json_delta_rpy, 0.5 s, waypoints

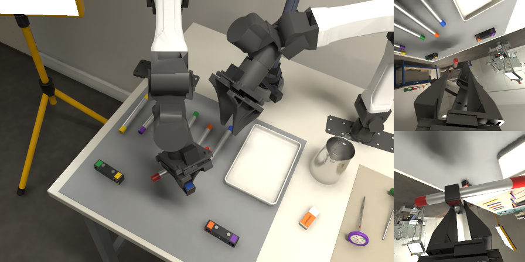R 452 -101 926, 33 45 -83, -78 62 2, 20. L 307 -46 973, 70 -31 -64, 62 70 34, 45. Camera 820 3 1640, -57 -14 -81, -33 94 7

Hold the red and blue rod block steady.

{"right": {"position": {"x": 20.3, "y": -17.7, "z": -81.6}, "rotation": {"roll": -1.2, "pitch": -1.2, "yaw": 3.4}, "grip": 0.13}, "left": {"position": {"x": -19.5, "y": 27.8, "z": 17.8}, "rotation": {"roll": -7.1, "pitch": 22.0, "yaw": 3.5}}}
